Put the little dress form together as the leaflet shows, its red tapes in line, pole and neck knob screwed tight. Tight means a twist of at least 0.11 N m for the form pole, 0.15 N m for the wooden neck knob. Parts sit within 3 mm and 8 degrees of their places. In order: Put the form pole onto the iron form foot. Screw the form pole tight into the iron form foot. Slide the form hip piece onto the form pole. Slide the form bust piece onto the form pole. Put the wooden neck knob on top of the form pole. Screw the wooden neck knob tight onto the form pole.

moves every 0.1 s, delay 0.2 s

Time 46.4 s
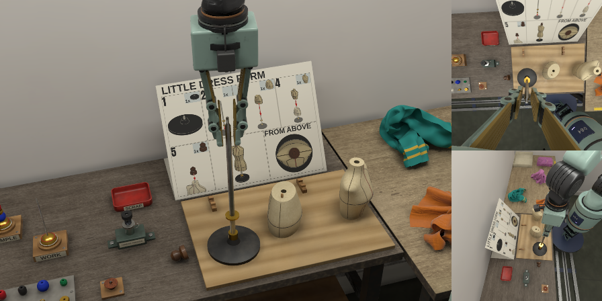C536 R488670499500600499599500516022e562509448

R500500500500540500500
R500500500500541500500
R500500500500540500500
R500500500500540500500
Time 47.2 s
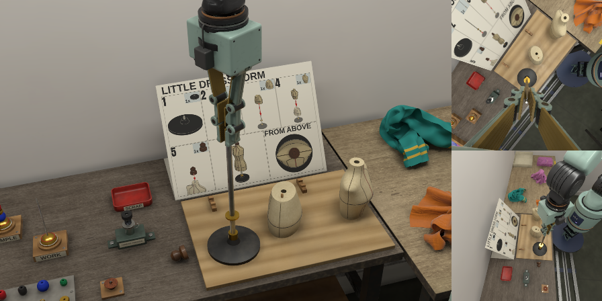C536 R488670499499600500557500418011e563509447

R500500500500540500500
R500500500500540500500
R500500500500540500500
R500500500500540500500
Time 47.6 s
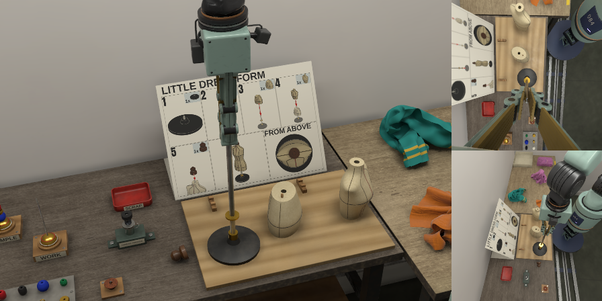C536 R488670499500600500498500400011e563509447

R500500500500540500500
R500500500500540500500
R500500500500540500500
R500500500500540500500
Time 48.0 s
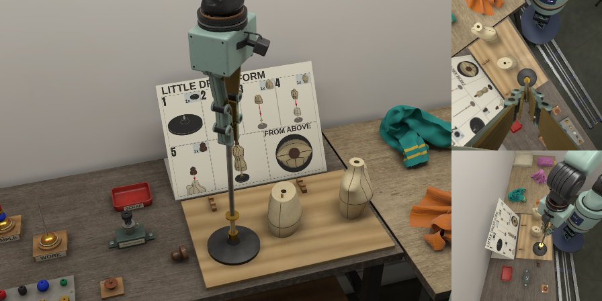C536 R488670499500600500441500420011e562509447

R500500500500540500500
R500500500500541500500
R500500500500541500500
R500500500500540500500
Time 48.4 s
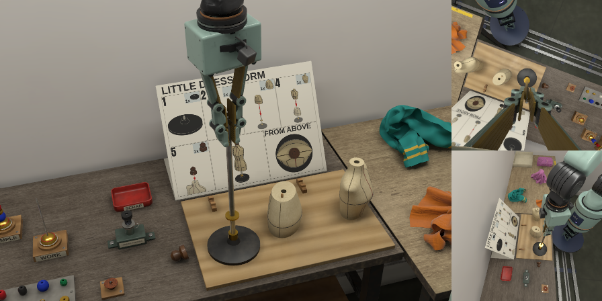C536 R488670499500600500403501477011e562509447

R500500500500540500500
R500500500500540500500
R500500500500540500500
R500500500500540500500
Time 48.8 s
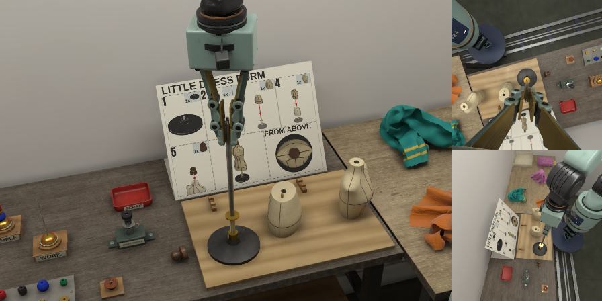C536 R488670499501600500405501530011e562509448

R500500500500541500500
R500500500500541500500
R500500500500540500500
R500500500500540500500
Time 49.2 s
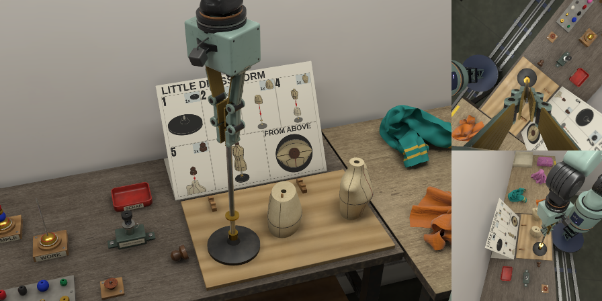C536 R488670499501600500440501580011e562509448

R500500500500540500500
R501501500500540500500
R501501500500540500500
R500500500500541500500
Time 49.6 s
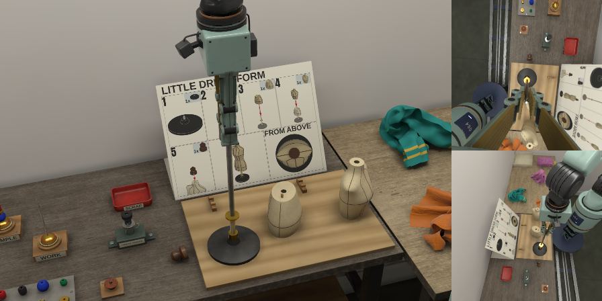C536 R488670499500600500497501600011e562509448

R500500500500533500500
R500500500500516500500
hold
hold
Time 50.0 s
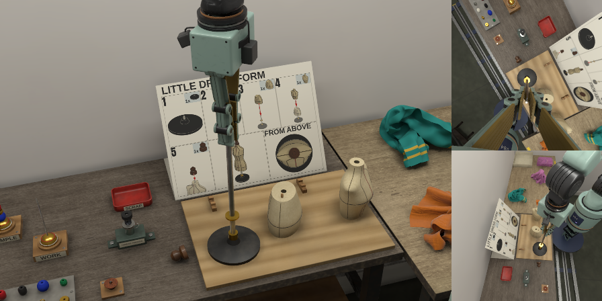C536 R488670499500600499541500591011e562509448

R500500500500500500539
hold
hold
hold
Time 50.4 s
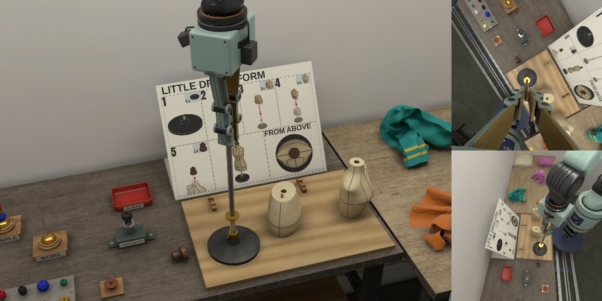C536 R488670499500600499541500591020e562509448

hold
hold
R500501500
R500506500501497501500
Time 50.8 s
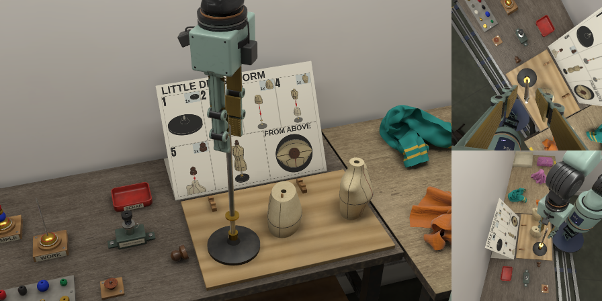C536 R488670499500600499541500591050e562509448

R500511501501493503500
R500514501502486506500
R501515501503479509500
R501514500503477510500
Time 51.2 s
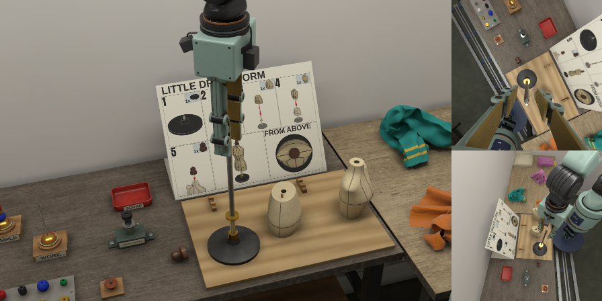C536 R488674499496600501530501595050e562509448

R500512501502479510500
R500511501500481509500
R500510501500482508500
R500510501499483507500
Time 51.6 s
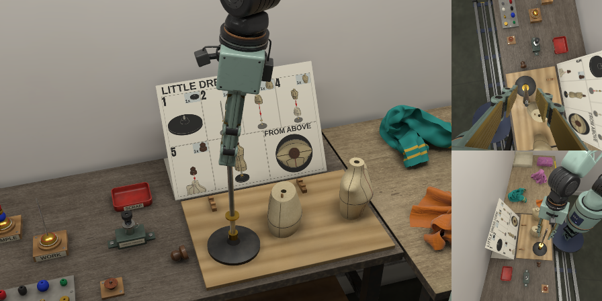C536 R488680499482598499498500600050e565509451

R500509500499484507500
R500509501498484507500
R500509499498483507500
R500511500497482508500
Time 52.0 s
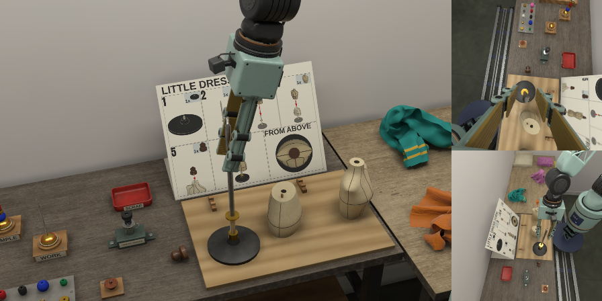C536 R488684499473596492473500596050e565510457

R500511500496481508500
R500512501495479508500
R500514500494475509500
R501517500492472510500
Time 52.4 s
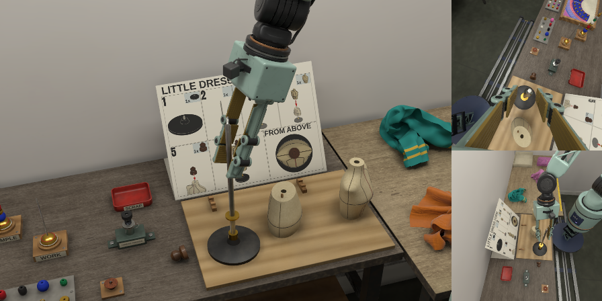C536 R488689499466591478446501584050e562515468

R500519501490469510500
R500524501490470508500
R501534501491477506500
R502542501494486503500
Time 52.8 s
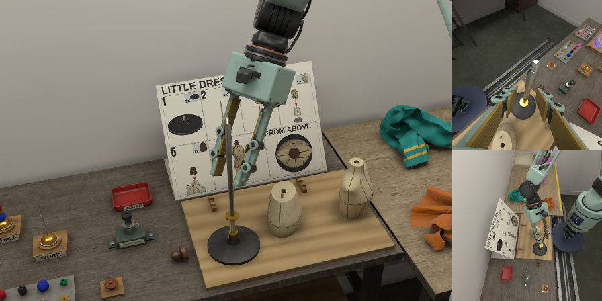C536 R488697499470583452415500553050e553528489

R502548502497494501500
R501545501
R501536501
R501523500
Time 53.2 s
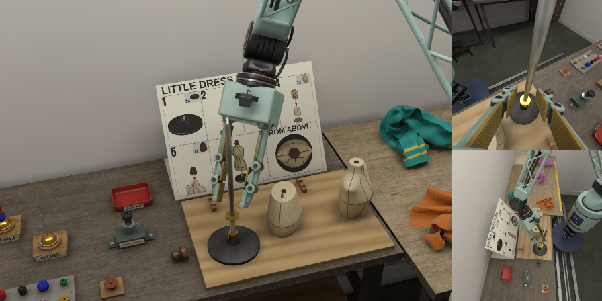C536 R488717500475578442409501540050e542546506

R501514500
R500508501502500500460
R500503500501500500460
R500500500501500500460
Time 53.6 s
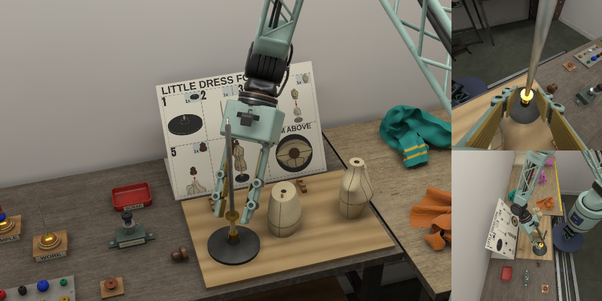C536 R489724500475578443409500541050e539550510

R500500500501500500460
hold
hold
R500500500500502500500
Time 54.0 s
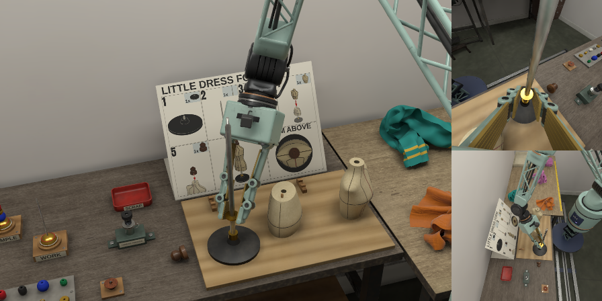C536 R489725500475579444409500541030e539550509

R500500500500506500500
R501500500500511500500
R501499500500515500500
R501499500499517499500
R501499499499518498500
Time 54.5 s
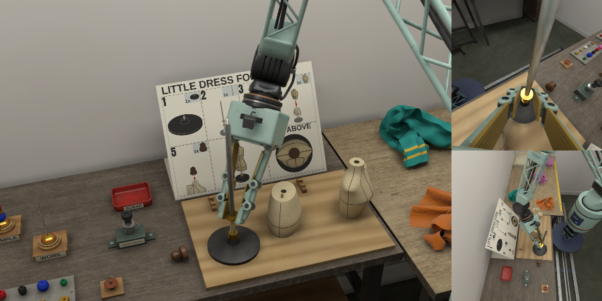C536 R489725500467579448414499552030e543548509

R501499499498518498500
R501499499498520499500
R501499500498518499500
R501499500499515498500
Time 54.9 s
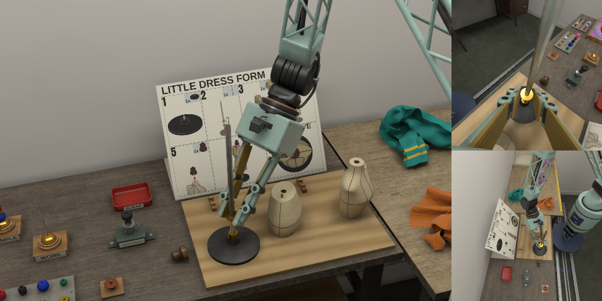C536 R489725500454579459432499573031e547544508

R500499499498509498500
R500500500499504499500
hold
R500500500
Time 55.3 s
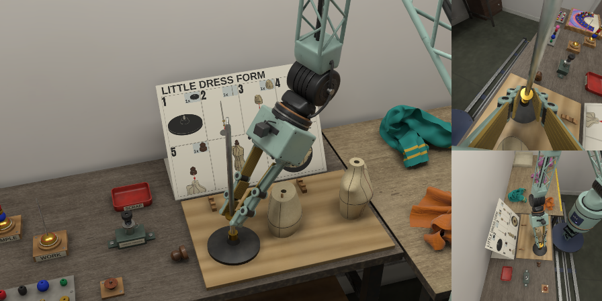C536 R489725500447579468448500585030e548542506

hold
R500500500499500500520
hold
hold
hold
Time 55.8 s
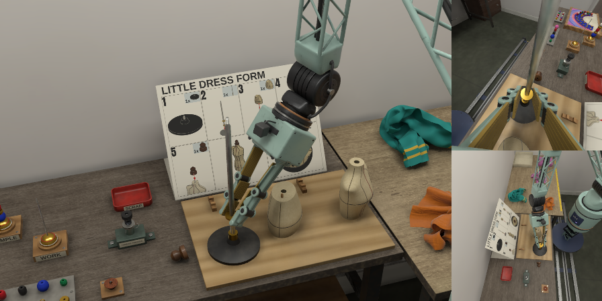C536 R489725500447579468448500585030e548543507

hold
hold
R503496501
R508489504
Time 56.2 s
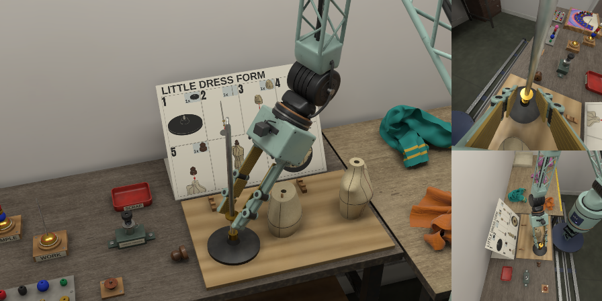C536 R489725500447579467448500585050e548543507

R516479510
R525471518500498500500
R529472523500493500540
R527484525500485499540
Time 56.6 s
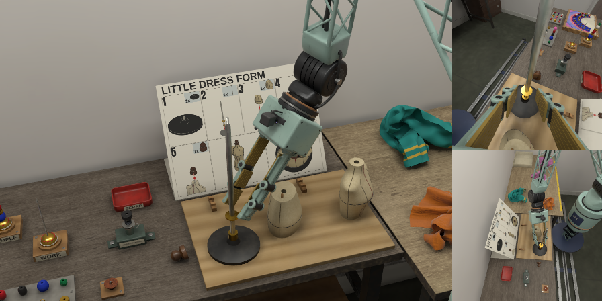C536 R496716504447579467447500585050e557536504

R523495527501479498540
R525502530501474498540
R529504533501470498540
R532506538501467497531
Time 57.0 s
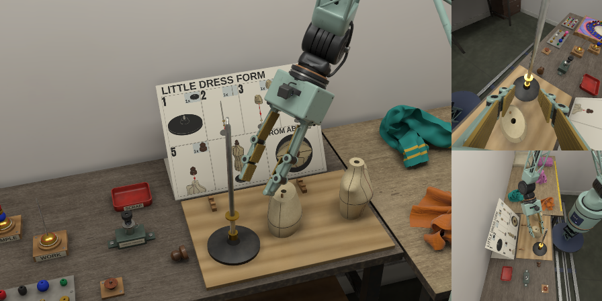C536 R507711516459580455425499566077e564537509

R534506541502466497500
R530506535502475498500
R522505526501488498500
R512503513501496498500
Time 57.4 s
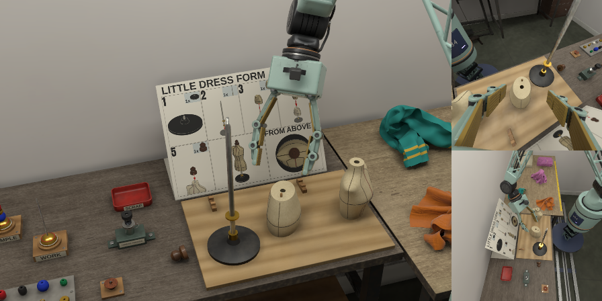C536 R521714533483581444404499528108e563547520

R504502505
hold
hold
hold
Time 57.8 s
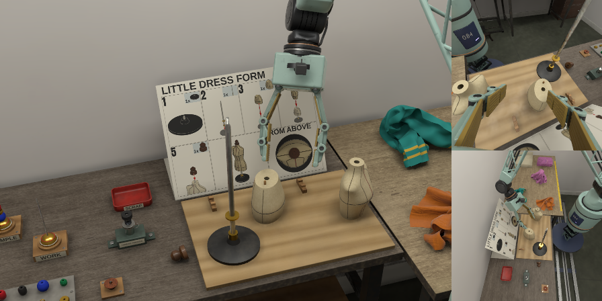C536 R524714536486582444403501524108e563548522

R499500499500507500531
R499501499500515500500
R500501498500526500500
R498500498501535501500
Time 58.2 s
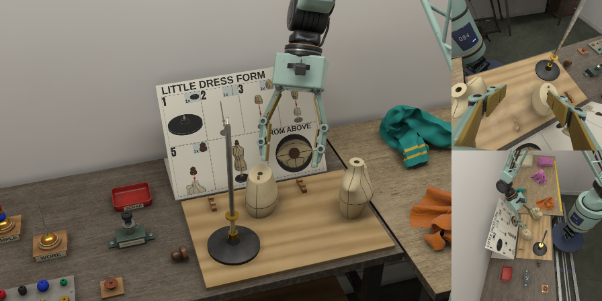C536 R524714536481582446406501535118e565547521

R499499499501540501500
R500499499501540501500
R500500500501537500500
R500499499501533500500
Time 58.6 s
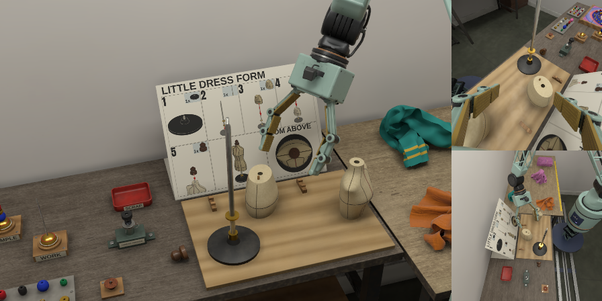C536 R523715535455582464439501579139e577539517

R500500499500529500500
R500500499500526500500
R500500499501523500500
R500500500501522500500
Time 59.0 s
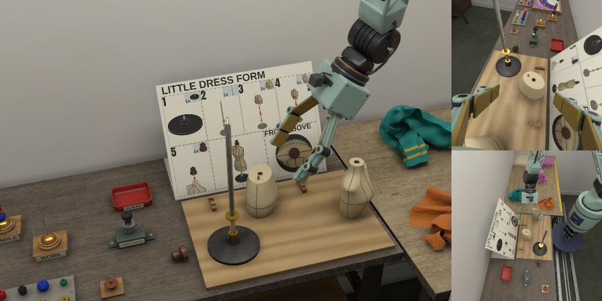C536 R523715535444582488481501598139e581533510

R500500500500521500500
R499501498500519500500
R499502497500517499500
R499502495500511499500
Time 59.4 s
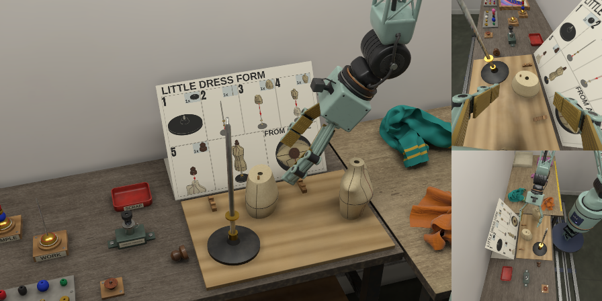C536 R523715534443582507512500599139e579530506

R498502493
R499501496
R500500498500500500500
hold
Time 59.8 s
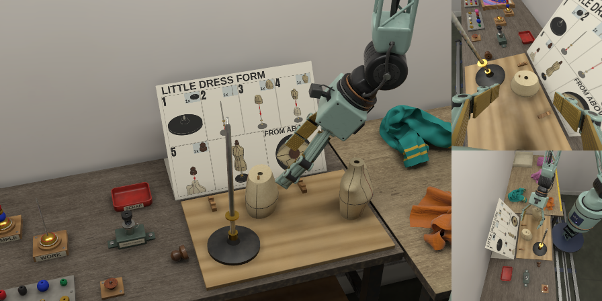C536 R522716532444582513522500597139e576530504

hold
R496508500
R491516500
R483528502
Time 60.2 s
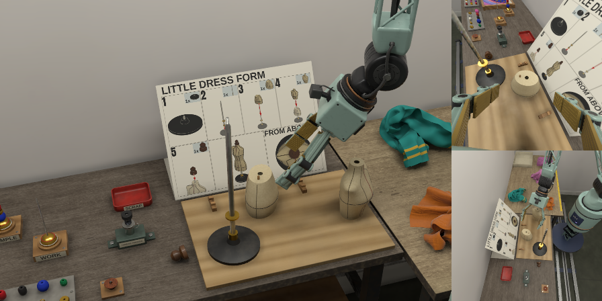C536 R522717532444582513523500597139e575530505

R478536503500500501500
R474541506
R475539506
R480529505501500500500
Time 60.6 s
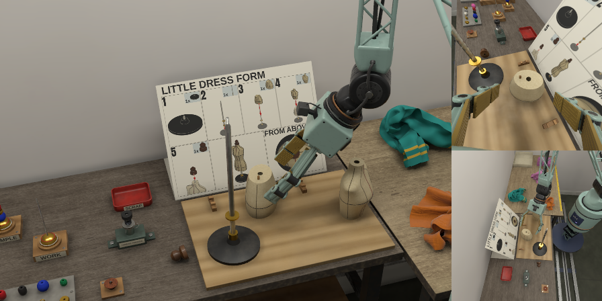C536 R513732533444582512522501598139e563544517

R486520504
R492511502
R495507501
hold
